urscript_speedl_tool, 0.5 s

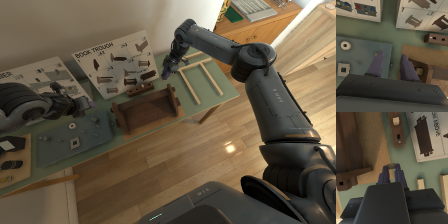R -23 583 465, -43 89 -16, -38 -1 93, 17. L -395 509 224, -16 91 39, 93 0 37, 40. Base. Camera 704, 0 93 36, 100 0 0

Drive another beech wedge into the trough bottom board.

speedl(in_tool([-0.114, -0.165, -0.074, -0.01, 0.00, 0.01]), a=5) # right
rq_move(254) # right
speedl(in_tool([0.000, 0.000, 0.000, 0.00, 0.00, 0.00]), a=5) # left
rq_move(146) # left
set_base([0.000, 0.000, 0.000])
